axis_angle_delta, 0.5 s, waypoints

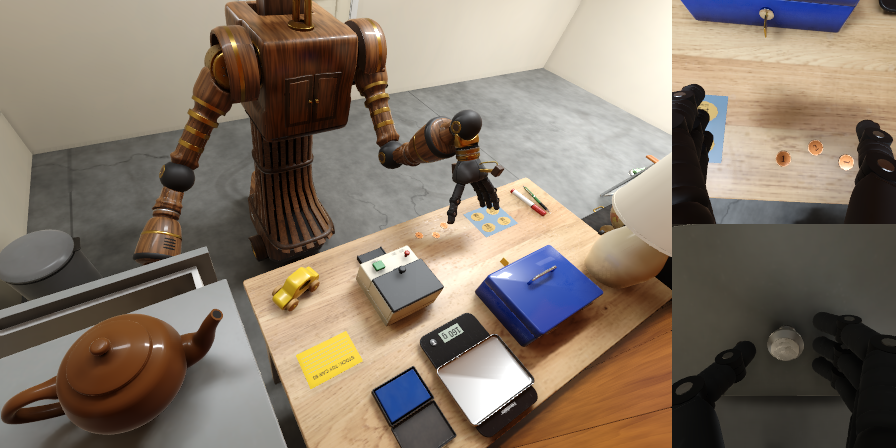R 658 -629 68, 100 -7 1, 7 100 0, 50, tips 0 -35 145, 23 33 146, 0 33 146, -23 33 146. L 697 237 310, 57 0 -82, 0 -100 0, 126, tips 0 76 145, 23 -74 147, 0 -74 147, -23 -74 147. Camera 1033 -450 916, -54 38 -75, 47 88 11

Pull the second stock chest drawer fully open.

right position: 1.9 0.1 0.1; rotation: -0.02 0.97 -0.23 0.1; gripper: 5.1; thumb: 0.0 0.0 0.0; index: 0.0 -0.1 0.0; middle: 0.0 -0.1 0.0; ring: 0.0 -0.1 0.0
left position: 0.0 0.0 0.0
